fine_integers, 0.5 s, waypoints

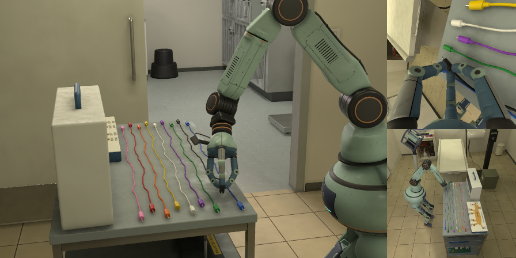R 403 178 50, 1 71 -71, -5 -71 -71, 10, tips 0 -20 146, 9 4 146, -9 3 146. Base. Camera 446 1472 621, 3 -95 -30, -100 -2 -1
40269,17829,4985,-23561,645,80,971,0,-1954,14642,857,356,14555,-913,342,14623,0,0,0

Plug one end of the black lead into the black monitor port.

40391,17694,6582,-23503,1305,-39,0,0,-1972,14647,-9,265,14233,-83,185,14234,-2,-9,1
